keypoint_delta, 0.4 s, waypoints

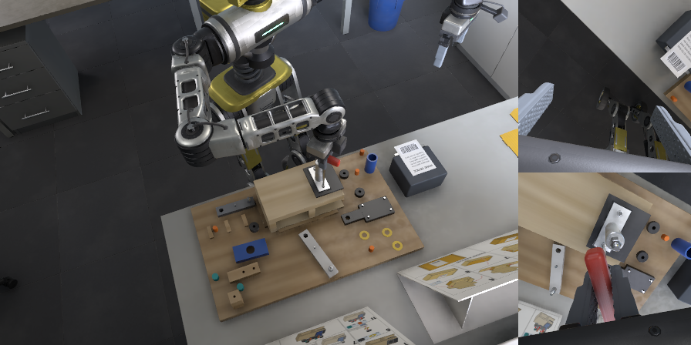R 82 860 569, 0 100 0, 55 0 83, 16. L 448 799 875, 0 100 -1, -66 0 -75, 110. Base. Camera 1109, -9 84 53, 99 10 0

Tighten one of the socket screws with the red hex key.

R501502499487500525509500479 L501500500498499500498501500 B500500500
